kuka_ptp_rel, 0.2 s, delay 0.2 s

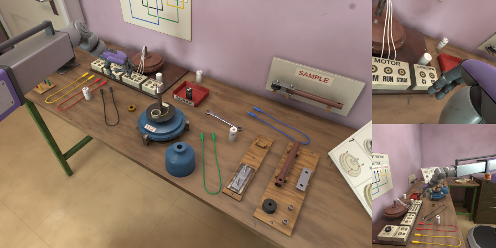R joints -24 84 228 -35 -68 70, 792 235 122, 1 -1 -100, 80 -60 1, 46, tips 15 17 122, 24 78 123, 6 78 123, -9 31 78, -18 32 70. Torso joints 700. Camera 220 -477 696, 59 41 -70, 56 -83 -1

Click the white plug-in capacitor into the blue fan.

PTP_REL {A1 -3.92, A2 -0.35, A3 7.9, A4 -0.71, A5 -4.62, A6 6.94}
